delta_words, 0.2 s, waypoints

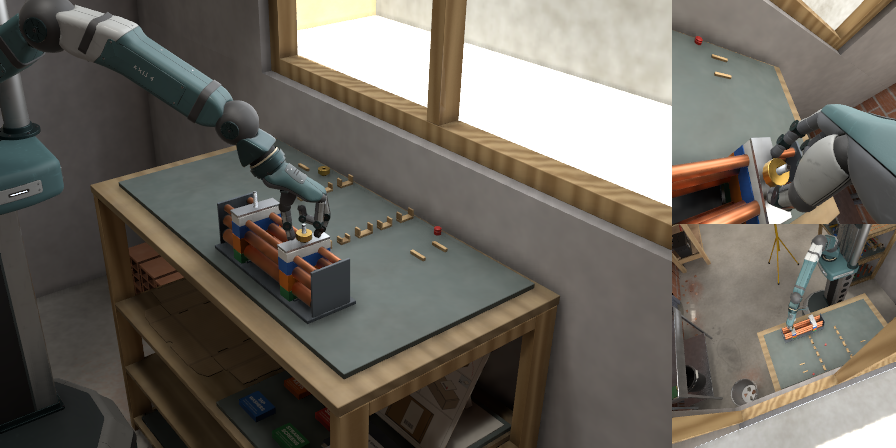R -60 707 1284, -1 100 0, 98 1 -21, 17, tips 5 23 124, 25 67 125, 7 44 67. Base. Camera 853, 0 47 88, 100 1 0

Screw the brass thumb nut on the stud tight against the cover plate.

R right 0 tipaway 0 close 12t494510500i506491499m500500500 B500500500
